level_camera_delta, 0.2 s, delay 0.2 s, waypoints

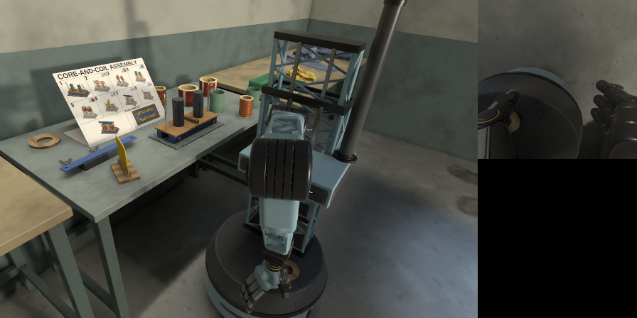R 186 988 634, -1 100 -1, -95 -1 -32, 140, tips 0 -83 176, 30 80 178, 0 81 178, -30 81 178. Base. Camera 1394, 4 53 85, 100 -8 0

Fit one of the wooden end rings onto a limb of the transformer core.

R539536561500498500499t500500500i500499500 B500500500
